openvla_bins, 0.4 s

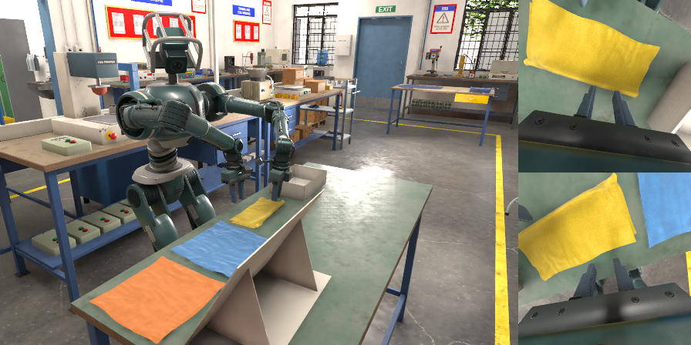R -83 100 1379, 7 95 29, -65 26 -71, 32. L 67 93 1397, -11 92 39, 38 -32 87, 30. Base. Camera 621, 1 -94 -33

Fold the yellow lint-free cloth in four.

143 124 150 125 104 119 74 115 139 108 126 152 139 71 128 128 128
